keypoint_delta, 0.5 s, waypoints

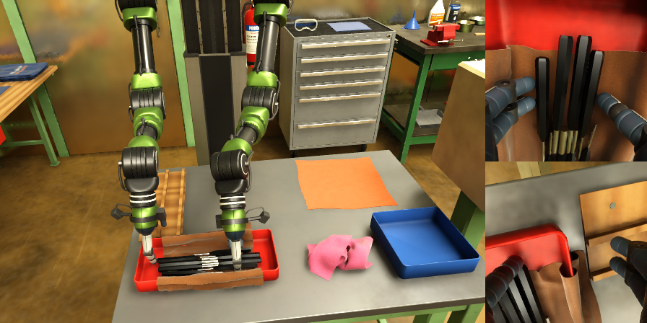R -253 674 679, 0 97 24, 0 -24 97, 91, tips 0 -55 146, 12 54 147, -12 54 147. L -42 687 632, 0 100 0, 7 0 -100, 64, tips 0 41 145, 12 -40 147, -12 -40 147. Base. Camera 1560, -2 54 84, 100 4 0

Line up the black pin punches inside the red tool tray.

R507499500500501495500499504t500500500i500500500m500500500 L500500500501500495500500504t500500500i500500500m500499500 B500500500
